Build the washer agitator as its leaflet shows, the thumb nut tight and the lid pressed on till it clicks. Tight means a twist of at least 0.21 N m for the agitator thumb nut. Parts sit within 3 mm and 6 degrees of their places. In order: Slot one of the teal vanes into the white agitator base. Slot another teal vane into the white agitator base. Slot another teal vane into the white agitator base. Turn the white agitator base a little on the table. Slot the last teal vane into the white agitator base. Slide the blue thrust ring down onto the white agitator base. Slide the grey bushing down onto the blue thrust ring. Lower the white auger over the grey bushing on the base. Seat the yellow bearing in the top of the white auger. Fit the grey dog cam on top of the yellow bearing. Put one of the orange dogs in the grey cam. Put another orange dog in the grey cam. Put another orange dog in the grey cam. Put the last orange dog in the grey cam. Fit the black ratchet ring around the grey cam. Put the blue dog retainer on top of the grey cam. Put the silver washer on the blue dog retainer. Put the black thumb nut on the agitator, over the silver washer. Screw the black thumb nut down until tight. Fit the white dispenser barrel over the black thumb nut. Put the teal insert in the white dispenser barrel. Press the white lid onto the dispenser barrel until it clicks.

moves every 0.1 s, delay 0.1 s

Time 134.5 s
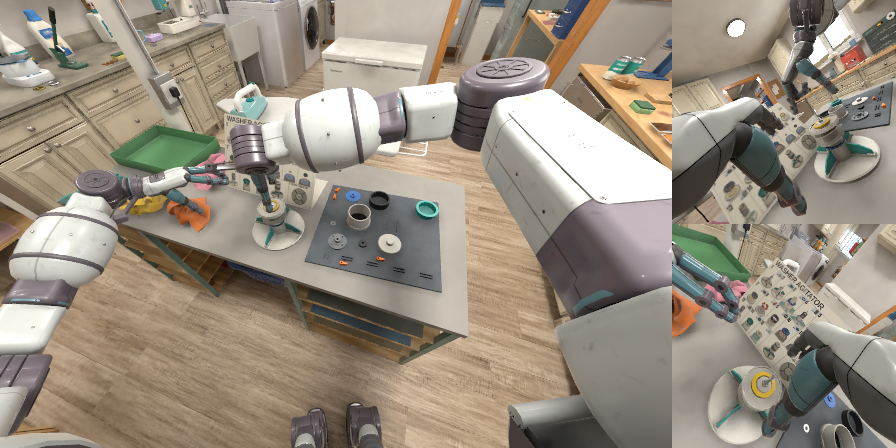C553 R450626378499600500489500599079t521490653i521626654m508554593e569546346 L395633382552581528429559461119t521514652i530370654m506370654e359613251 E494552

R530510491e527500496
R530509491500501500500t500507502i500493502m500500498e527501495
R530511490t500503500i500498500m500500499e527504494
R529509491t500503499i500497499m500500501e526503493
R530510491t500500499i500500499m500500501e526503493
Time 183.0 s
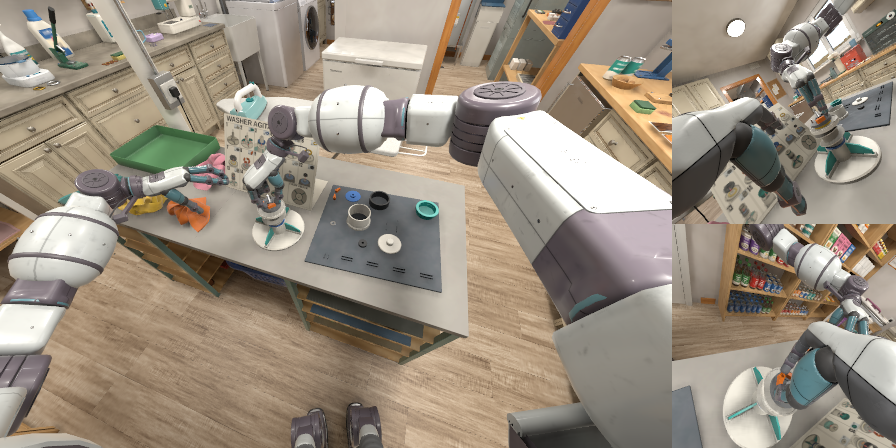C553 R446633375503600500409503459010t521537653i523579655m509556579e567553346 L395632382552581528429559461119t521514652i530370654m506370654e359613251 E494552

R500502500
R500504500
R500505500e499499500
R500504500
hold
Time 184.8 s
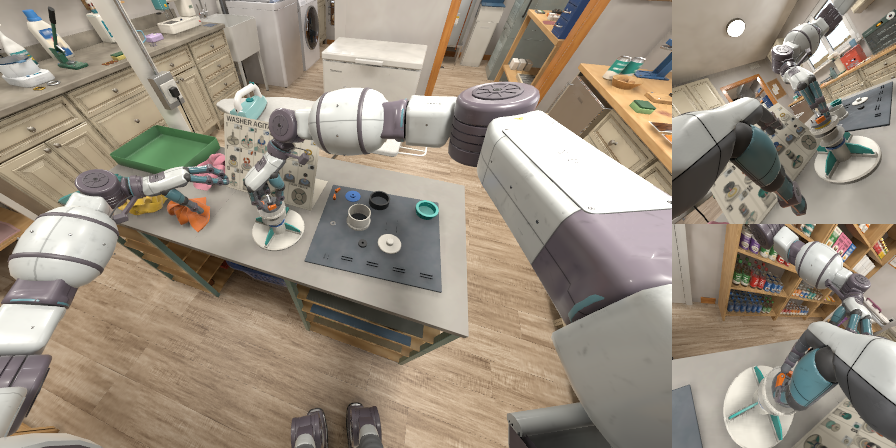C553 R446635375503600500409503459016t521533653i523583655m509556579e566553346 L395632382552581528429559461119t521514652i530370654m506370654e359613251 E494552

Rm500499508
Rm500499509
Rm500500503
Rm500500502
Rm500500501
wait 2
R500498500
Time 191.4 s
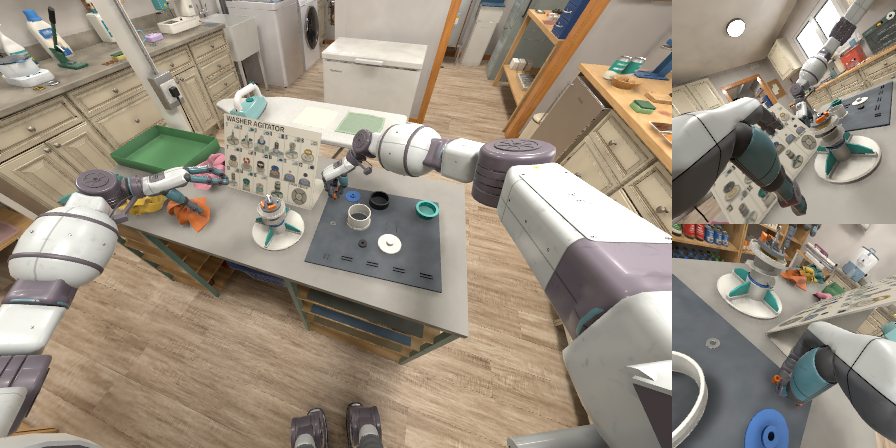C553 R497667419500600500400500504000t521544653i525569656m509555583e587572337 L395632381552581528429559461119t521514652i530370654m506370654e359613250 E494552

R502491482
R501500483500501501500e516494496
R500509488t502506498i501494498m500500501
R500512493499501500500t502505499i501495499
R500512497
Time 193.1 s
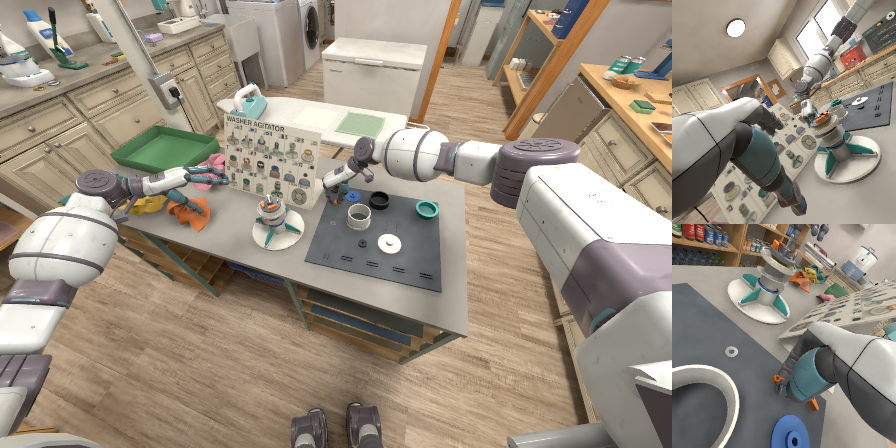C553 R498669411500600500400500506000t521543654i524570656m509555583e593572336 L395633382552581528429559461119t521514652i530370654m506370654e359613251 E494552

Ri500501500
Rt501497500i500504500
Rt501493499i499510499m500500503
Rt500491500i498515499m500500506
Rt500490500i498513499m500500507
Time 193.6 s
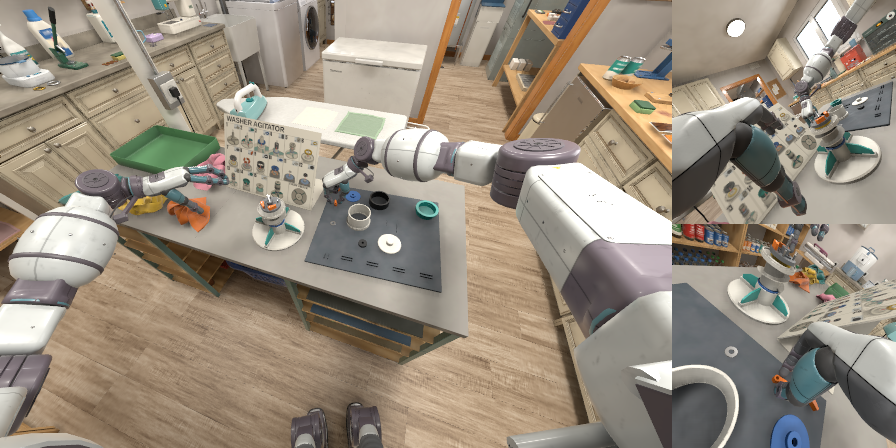C553 R498669411500600500400500506009t522537653i524579655m509554586e593572336 L395633382552581528429559461119t521514652i530370654m506370654e359613251 E494552

Ri499506500m500500503
Rt500498500m499500503
Ri500499500
Rm500500502
Ri500499500m500500502
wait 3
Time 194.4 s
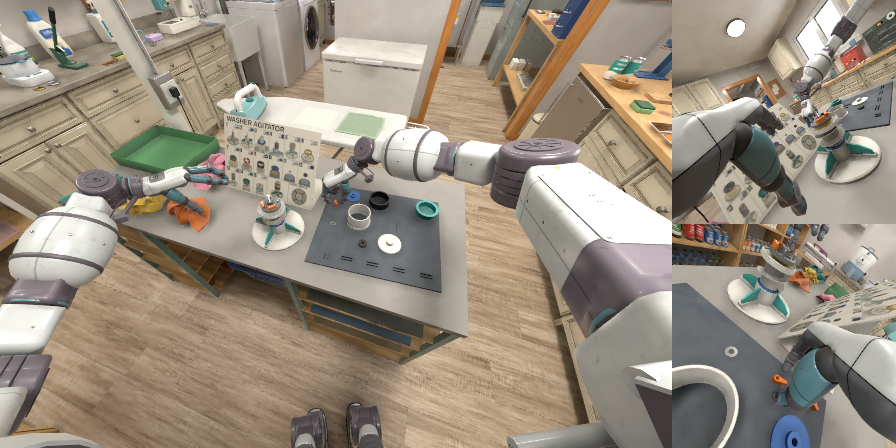C553 R498669411500600500400500506017t522532653i523585655m508554593e593572336 L395633382552581528429559461119t521514652i530370654m506370654e359613251 E494552

hold
R500497500
R500493500
R500485500501501500500
R500478500500504500500e509483501
R500474500500510500500e513475501
R500475499500516500500t500499500e515472500
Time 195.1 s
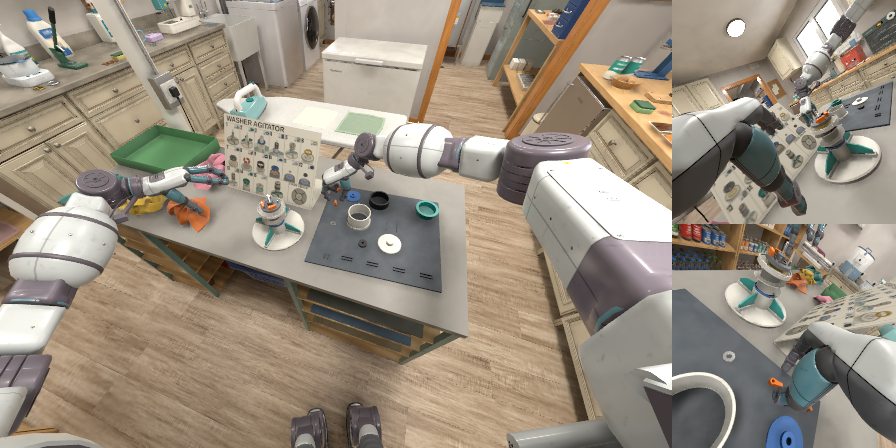C553 R498662411500600500401500510017t522532653i523585655m508554593e597565336 L395632382552581528429559461119t521514652i530370654m506370654e359613251 E494552

R500482499500521500500e515469500
R499486499500524501500t499500500e510464502
R499491499500523501500t500499500i500501500e502458504
R499492499500520500500e493455506
R499494499500518500500e487457507
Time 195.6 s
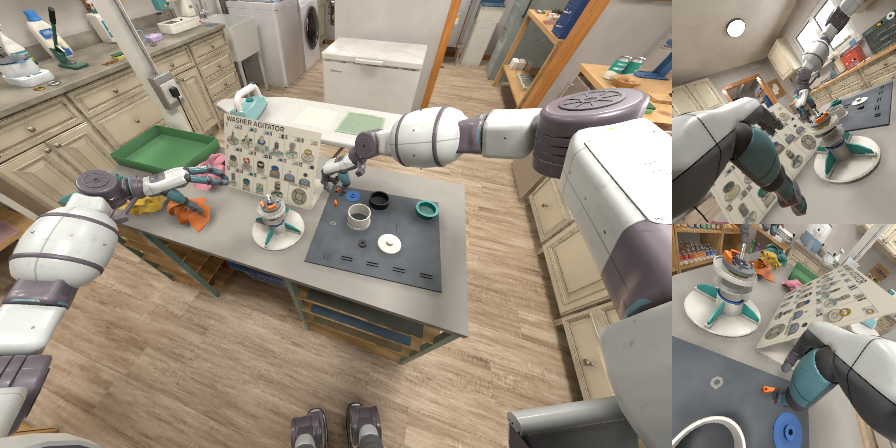C553 R498654412500600500412500547018t521531653i523585655m508554593e599545337 L395632382552581528429559461119t521514652i530370654m506370654e359613251 E494552

R500496499499517500500e488466506
R500494499500517500500e495479502
R500494500500518499500e504496498
R500493500500518500500e511512495
R501494500500520500500i499501500e514522494
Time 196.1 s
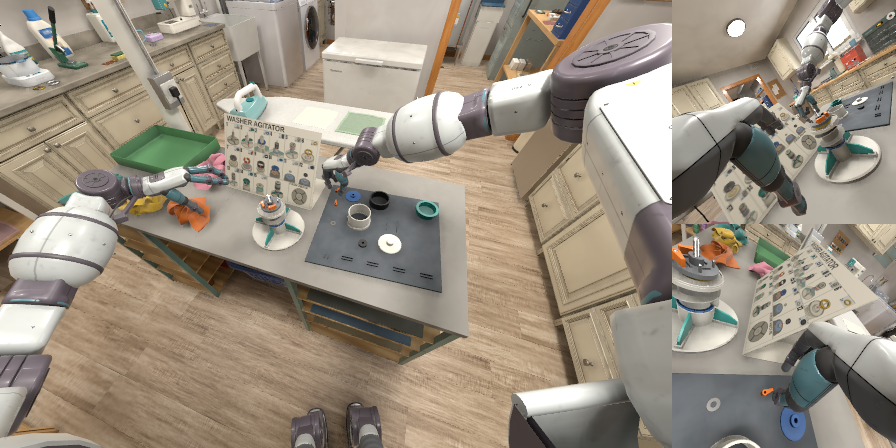C553 R498651411500600500431500572019t521530653i523585655m508554593e599538338 L395632382552581528429559461119t521514652i530370654m506370654e359613251 E494552

R501491501500525500500
R501490501501530500500t500499500
R500489500501532500500
R499492500501531499500i500501500e490506505
R499499499500528499500t500499500e484505507
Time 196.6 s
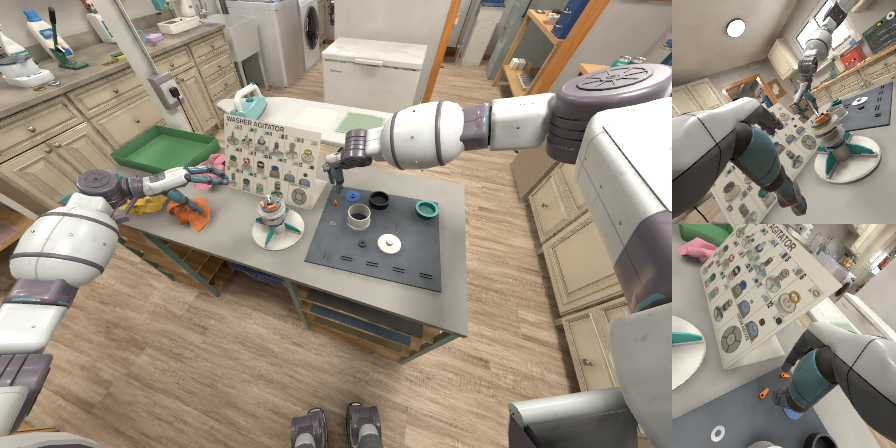C553 R499646411499600500474500596020t521530653i522586655m508554593e601546337 L395633382552581528429559461119t521514652i530370654m506370654e359614251 E494552

R499507499500524499500
R500514500500517499500
R500519499500510499500
R500517499
R500509500
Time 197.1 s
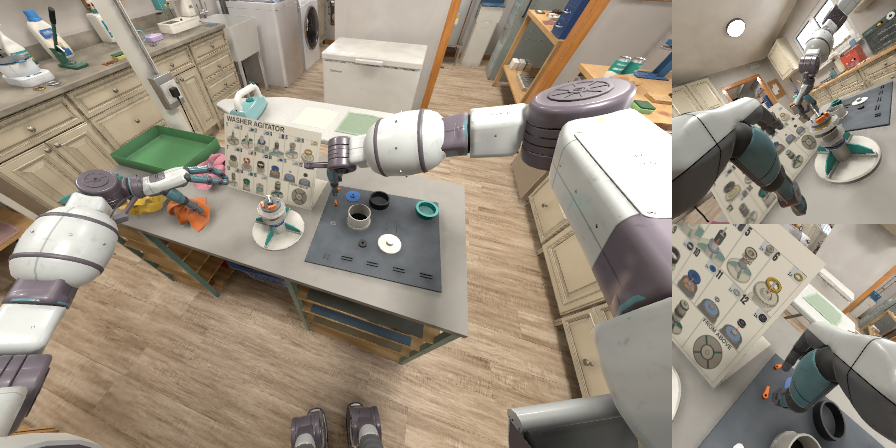C553 R499652411500600500506500600021t521529653i522587655m508554593e595551339 L395633382552581528429559461119t521514652i530370654m506370654e359613251 E494552

hold
hold
hold
hold
hold
R500506500500499500500e498499501
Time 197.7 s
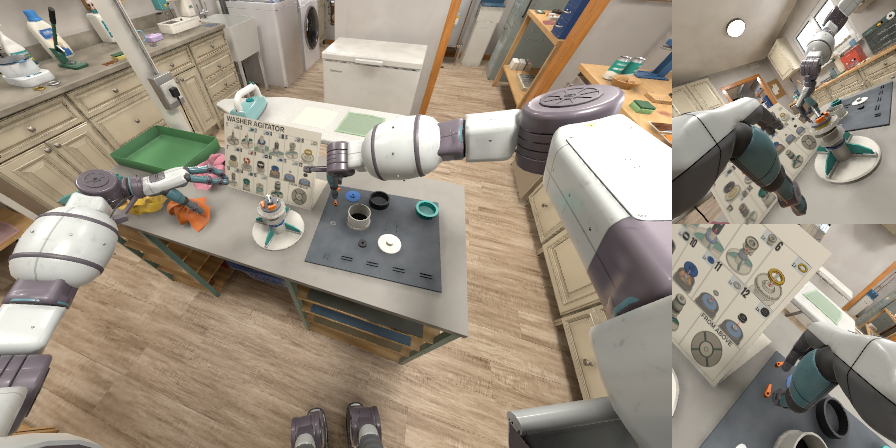C553 R499653411500600500505500600021t521529653i522587655m508554593e594552339 L395633382552581528429559461119t521514652i530370654m506370654e359613251 E494552

R501513500500497500500
R502522500500495500500
R503527499500494500500
R502528499500496500500e498514499
R501524500500498500500e496512500
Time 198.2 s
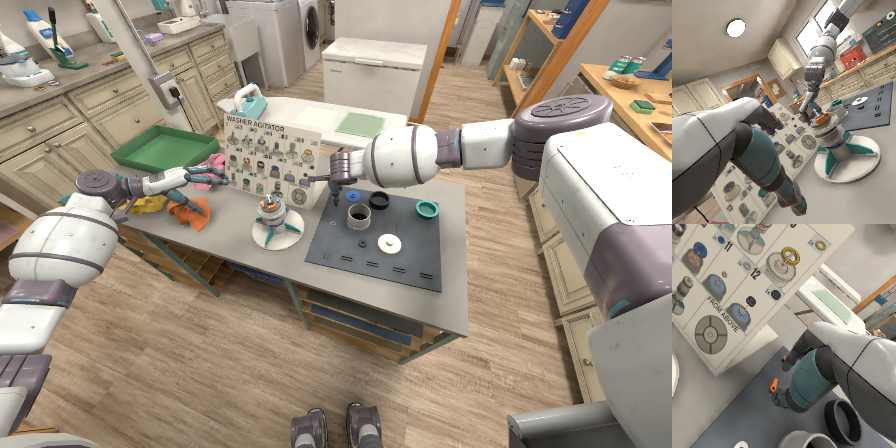C553 R499664410500600500498500600021t521529653i522587655m508554593e594557338 L395633382552581528429559461119t521514652i530370654m506370654e359613251 E494552

R500517500e496509500
R501512500
R500505500
hold
hold
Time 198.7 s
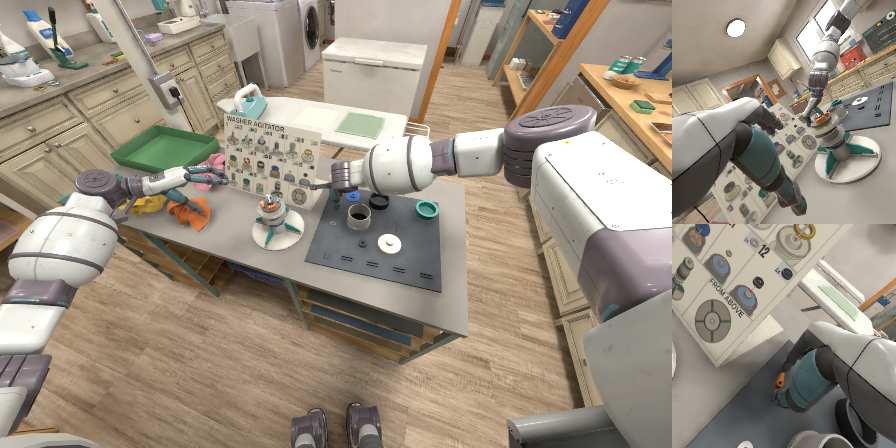C553 R499669411500600500497500600021t521529653i522587655m508554593e592560339 L395632382552581528429559461119t521514652i530370654m506370654e359613251 E494552

Rt500503500i500497500
Rt500506500i501494500
hold
Rt500505500i501493500
Rt500504500i501494500
Rt500504500i501493500
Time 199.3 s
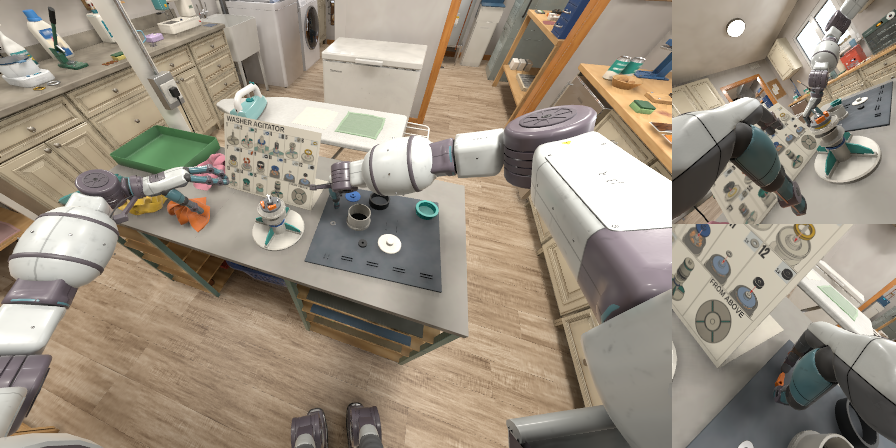C553 R499669411500600500497500600012t522535653i523582655m508554593e593560339 L395633382552581528429559461119t521514652i530370654m506370654e359613251 E494552

Rt500501499i500497499
Rt500504499i500494498m500500498
Rt501508498i501491497m500499496
Rt501510497i502490497
Rm500500496
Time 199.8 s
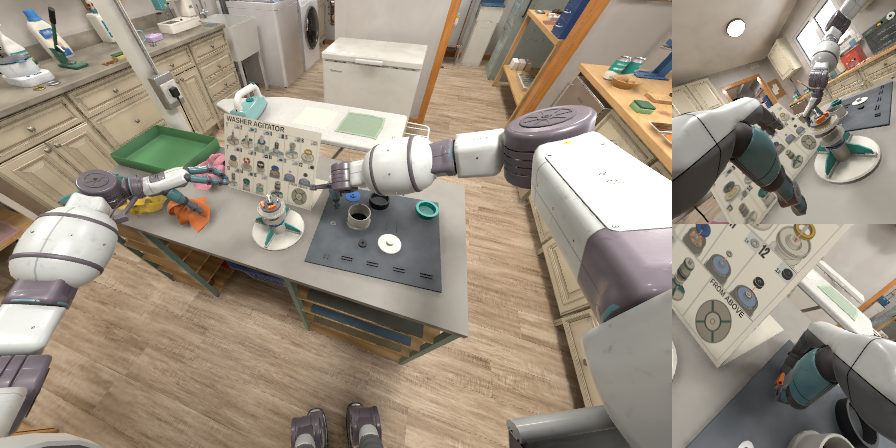C553 R499669410500600500497500600010t522536653i523579655m508554590e593560338 L395633382552581528429559461119t521514652i530370654m506370654e359613251 E494552

Ri501491498m500500496
R500501500m500500496
Rm500500496
hold
Rm500500496
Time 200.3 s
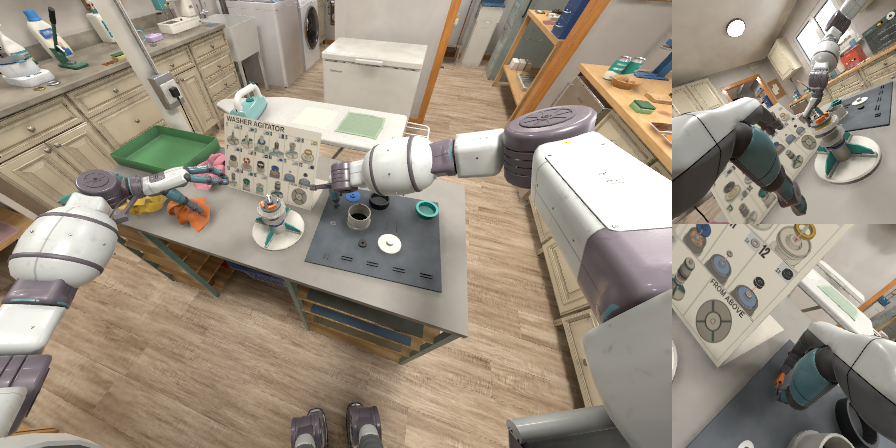C553 R499669410500600500497500600009t522537653i523579655m509554585e593560339 L395632382552581528429559461119t521514652i530370654m506370654e359613251 E494552

R500498500
R500493500m500500496
R496484497500499500500t500507499i501492498m500501497
R490476493500497500500t500504500i501495499e502485501
R480470485500494500500i501496499m500501501e499481503
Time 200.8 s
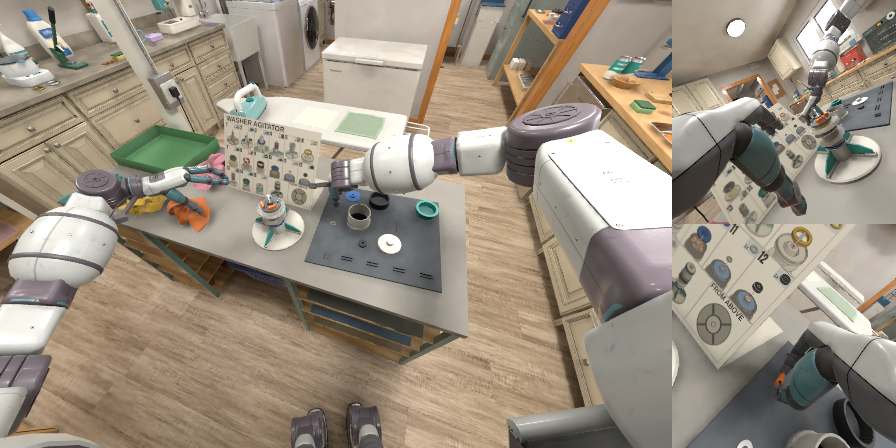C553 R498665409500600500496500600010t522537653i523579655m509555579e594556338 L395632381552581528429559461119t521514652i530370654m506370654e359613250 E494552

R471466478499492500500m500500503e496479504
R462464473499491500500e491479506
R457462473500490500500t500505499i500495499m500500502e486478507
R454463473500488499500t500506498i500493498e481479507
R452462475499488500500t501507498i501492498m500500499e477478507
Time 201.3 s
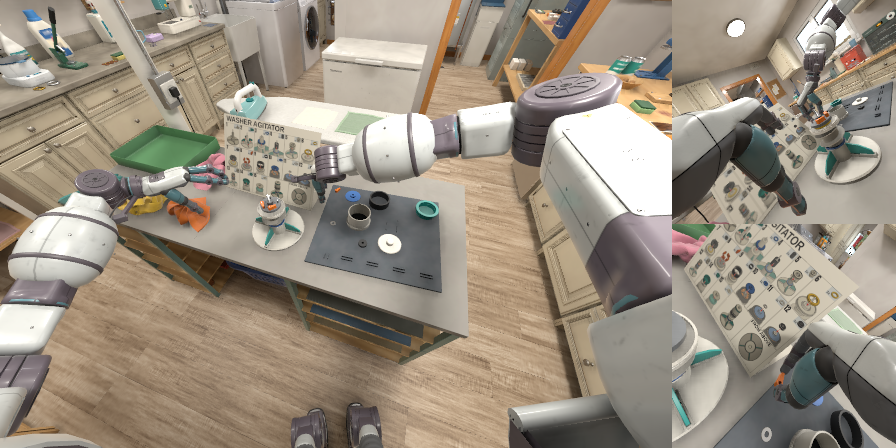C553 R483648399500600501483499598010t522536653i524579655m509555582e590548341 L395632381552581528429559461119t521514652i530370654m506370654e359613250 E494552

R452462477499488500500t501506498i501493498m500501498e475478507
R452465477499488500500t501507498e474480507
R456470479499489500500t500504499i501496499m500500499e475483506
R462476482500491500500m500499501e477486505
R473489487500493500500m500499502e482494503
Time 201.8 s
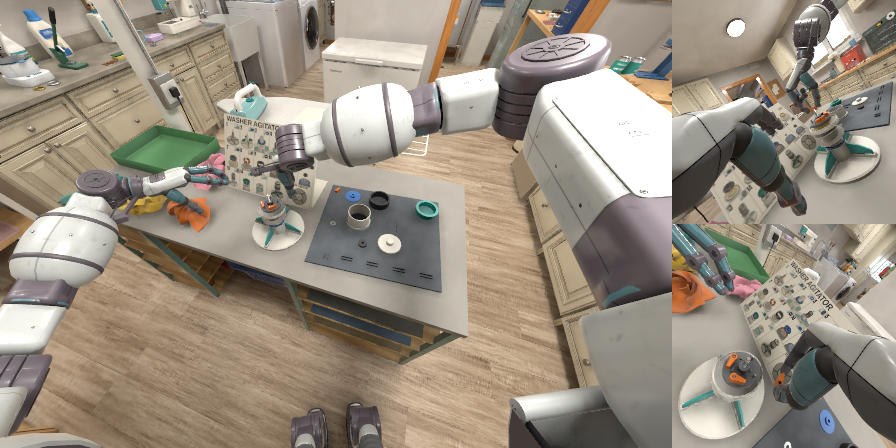C553 R456628386500600500460500592010t522536653i523579655m509556580e575536345 L395633382552581528429559461119t521514652i530370654m506370654e359613251 E494552

R483501491499495500500m500500503e488502502
R492506497t500505499i500495499m500500502e495505501
R498509499500499501500t500504499e498506501
R500506500
hold
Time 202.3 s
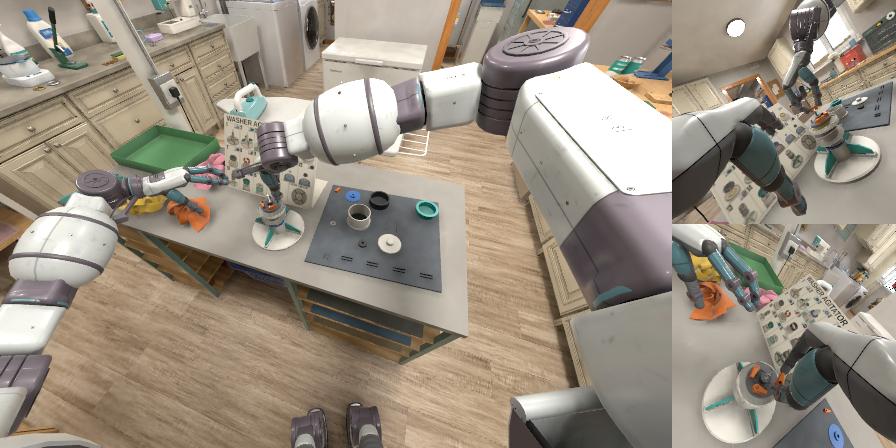C553 R449629382500600500455500589010t522536653i523579655m509555583e571537345 L395632381552581528429559461119t521514652i530370654m506370654e359613250 E494552

hold
hold
hold
hold
R501503501500499501500
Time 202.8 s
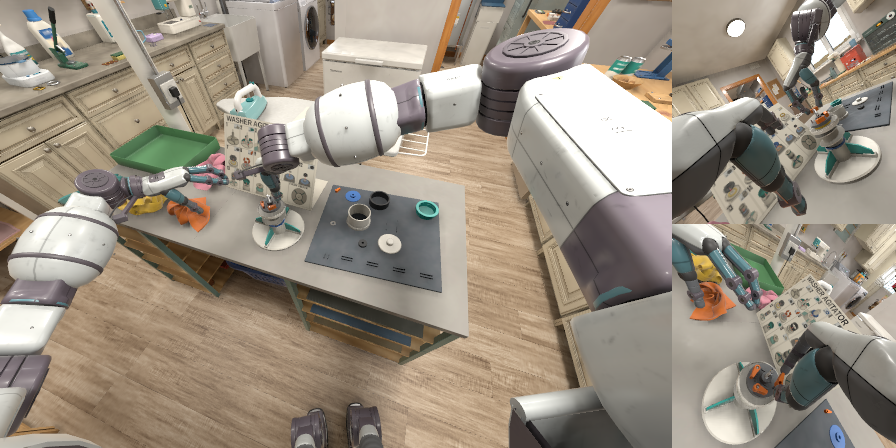C553 R449629382500600500455500589010t522536653i523579655m509555583e572537345 L395632381552581528429559461119t521514652i530370654m506370654e359613250 E494552

R501505501500497501500
R501507502500496501500
R501505502500496502500
R501504501
hold
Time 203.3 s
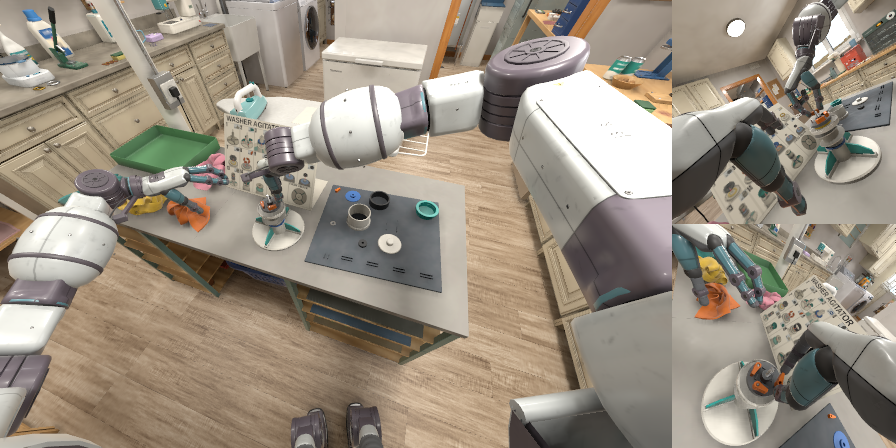C553 R450632383498600500450499587010t522536653i523579655m509555583e574539345 L395632381552581528429559461119t521514652i530370654m506370654e359613250 E494552

hold
hold
hold
R500501502498500500500
R500503503496500501500
R500505502
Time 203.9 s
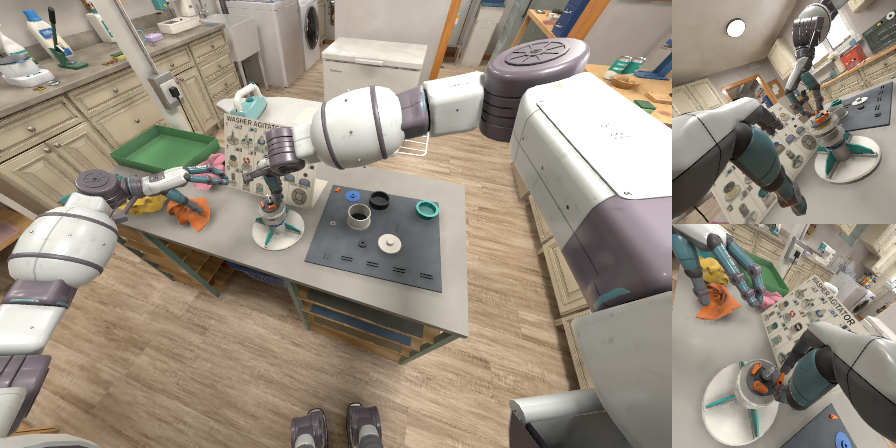C553 R450632383497600497450501587010t522536653i523579655m509555583e574540345 L395632381552581528429559461119t521514652i530370654m506370654e359613251 E494552

R500506501
hold
R500501499
hold
hold
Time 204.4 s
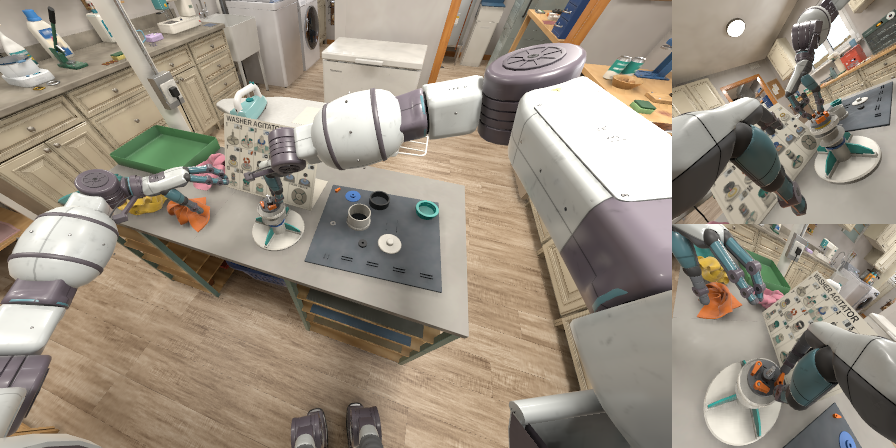C553 R450634383497600496450501587010t522536653i523579655m509555583e574541345 L395632381552581528429559461119t521514652i530370654m506370654e359613250 E494552

R500502500
R500504500
R500505500
R500503500
R500502500
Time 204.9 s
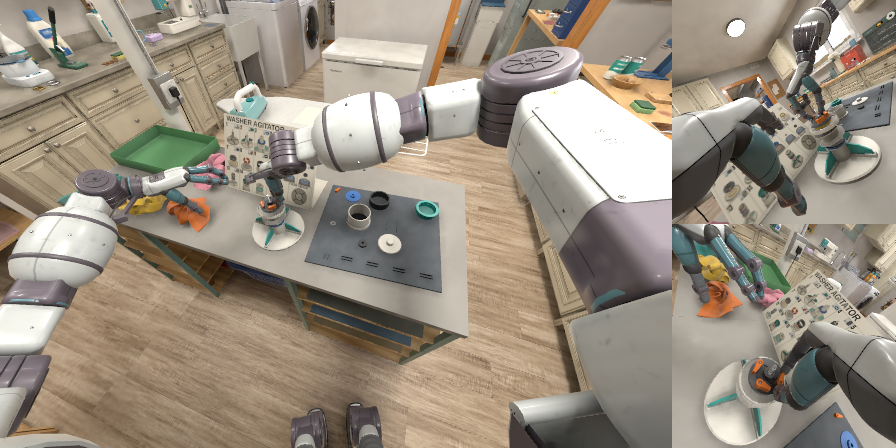C553 R450636383497600496450501587010t522536653i523579655m509555583e574542345 L395632381552581528429559461119t521514652i530370654m506370654e359613250 E494552

hold
hold
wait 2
R500500500t500502500i500498500
Rt500501500i500501500
Rt500499500
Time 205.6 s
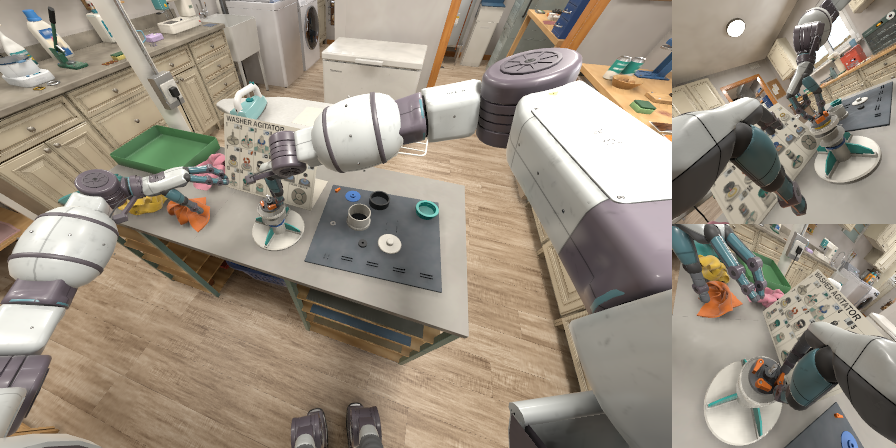C553 R450636383497600497450501587011t522536653i523579655m509555583e574542345 L395632381552581528429559461119t521514652i530370654m506370654e359613250 E494552

hold
Rt500499500i500501500
Rt500498500
Rt500497500i499503500
Ri499504500
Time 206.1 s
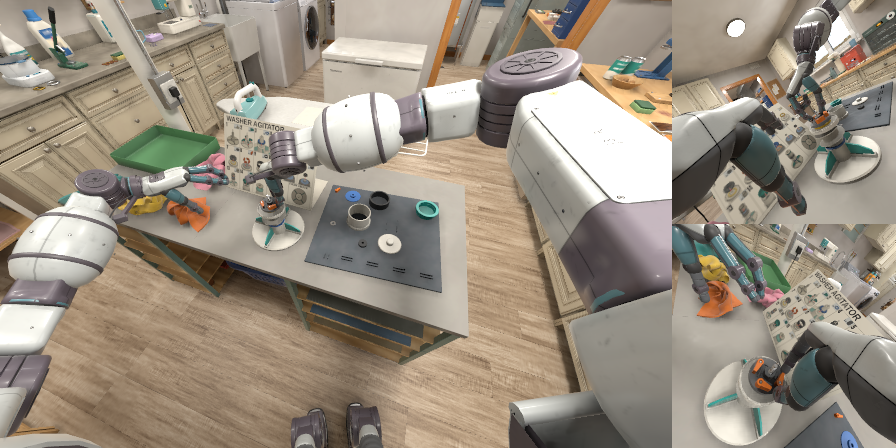C553 R450636383497600496450501587014t521533653i523581655m509555583e574542345 L395632381552581528429559461119t521514652i530370654m506370654e359613250 E494552

Rt500499500
Rt500501500m500500501
Rt500501500m500499504
Rt501500500m500498505
Rt500499500m500498505
Rm500499504
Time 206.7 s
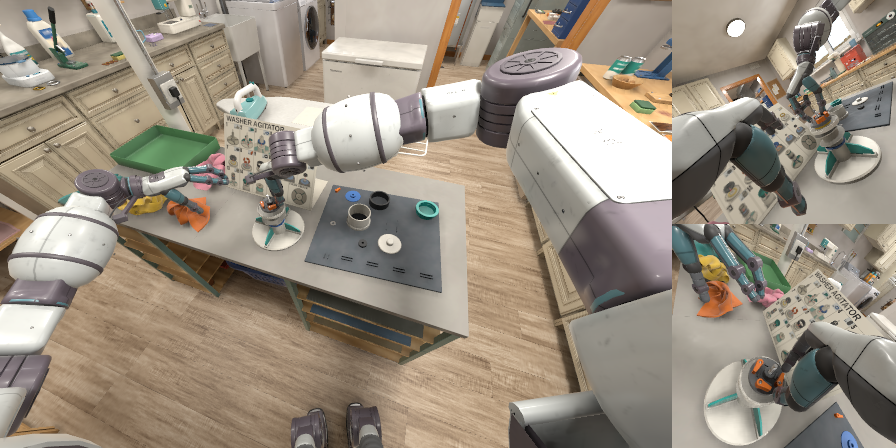C553 R450636383497600496450501587016t522533653i523585655m509553587e574542345 L395632381552581528429559461119t521514652i530370654m506370654e359613250 E494552

Rm500500503
Rm500501502
R500498500m500501502
R500494500m500501502e499493500
R501488501500501500500m500501502e500489500
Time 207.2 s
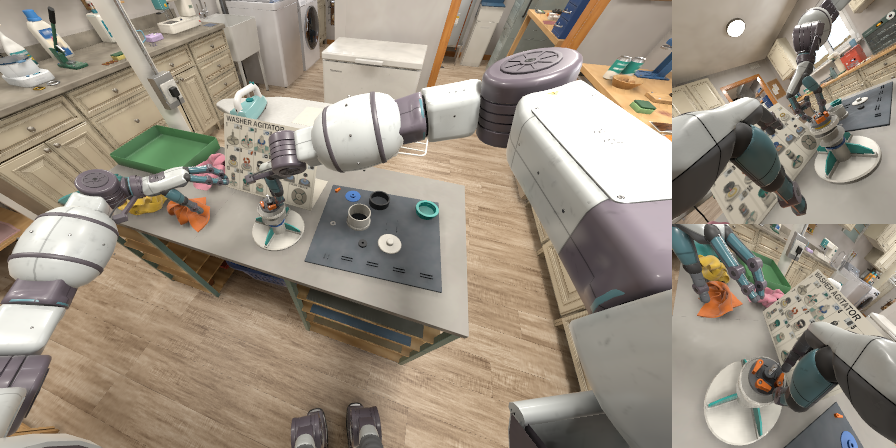C553 R450635383497600496450501587017t522532653i523585655m509553592e574541345 L395632381552581528429559461119t521514652i530370654m506370654e359613250 E494552

R503481502500503500500e502486499
R509482505500508499500
R517485512500515499500
R527497519500523499500t500499500i500501500
R535507526500529499500e506505499
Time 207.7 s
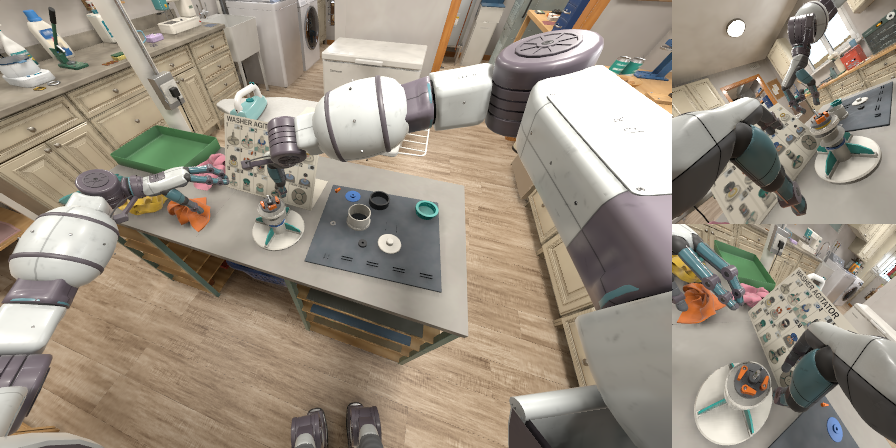C553 R457628388497600497470502595017t522532653i522585655m509554593e577538345 L395633382552581528429559461119t521514652i530370654m506370654e359613251 E494552

R541512532501532499500t500498500e504506500
R545511537501533498500t500499500e503507500
R548511540500534498500t500499500i500501500e501509500
R548509543500534498500e497508500
R547513544501534498500t500499500e492511501
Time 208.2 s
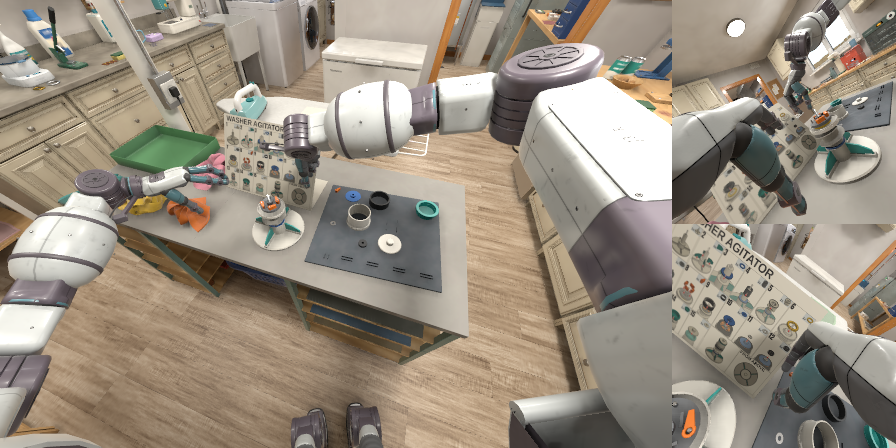C553 R480633408497600499529502596019t521530653i523586655m509554593e579542344 L395632382552581529429559461119t521514652i530370654m506370654e359613251 E494552

R544517544500534497500e485515503
R539522542500532497500t500499500i500501500e479519503
R531528537500528498500e476523503
R523530528501521498500e477523501
R515532517501513498500e480523500
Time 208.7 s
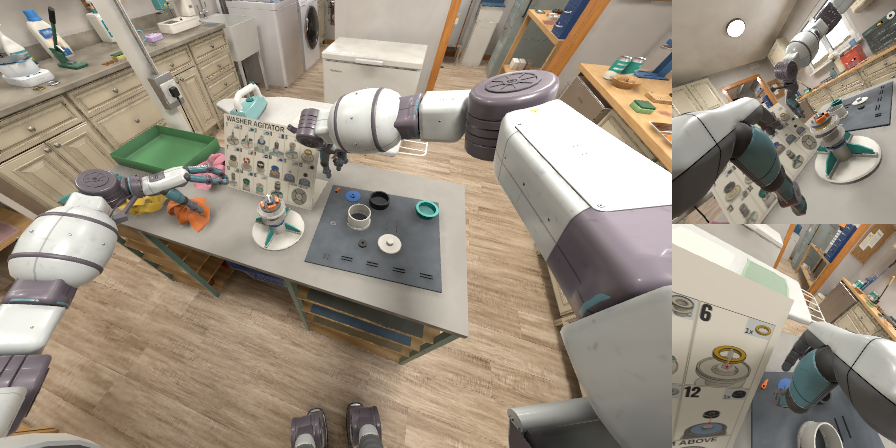C553 R499645427499600499573502568021t521529653i523587655m509554593e569552345 L395633381552581528429559461119t521514652i530370654m506370654e359613250 E494552

R507525509501506499500e487516499
R502517503
R501511500
R500503500
hold
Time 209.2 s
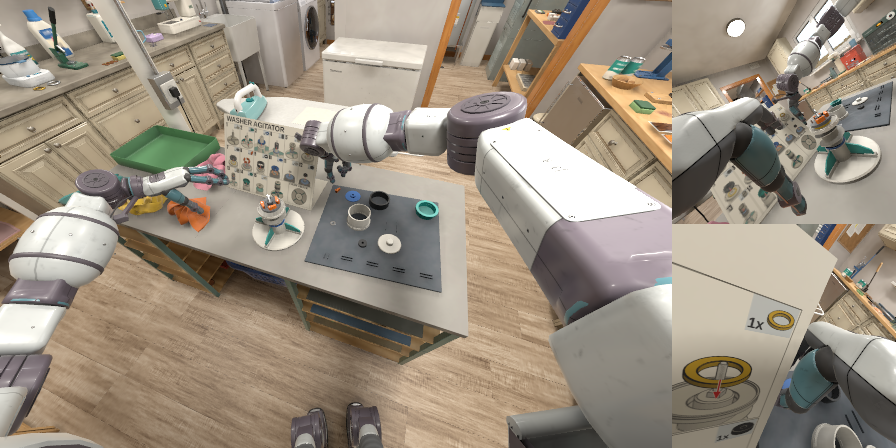C553 R501653430500600500576500564021t521529653i523587655m509554593e566557345 L395633382552581528429559461119t521514652i530370654m506370654e359613251 E494552

hold
hold
R500500500500501500500
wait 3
R500500499
R501499498
